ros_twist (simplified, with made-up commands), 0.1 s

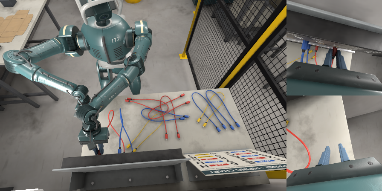R 475 -121 84, 34 0 -94, -1 -100 0, 28. L 683 -21 223, 49 -1 -87, -1 -100 1, 14. Base. Camera 794 184 887, -49 1 -87, 7 100 -2

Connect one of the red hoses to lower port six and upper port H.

right_twist: {linear: {x: 0.000, y: 0.000, z: 0.000}, angular: {x: 0.00, y: 0.00, z: 0.00}}
right_gripper: {position: 0.028}
left_twist: {linear: {x: 0.007, y: 0.003, z: 0.000}, angular: {x: -0.03, y: -0.06, z: 0.00}}
left_gripper: {position: 0.000}
cmd_vel: {linear: {x: 0.000, y: 0.000}, angular: {z: 0.00}}
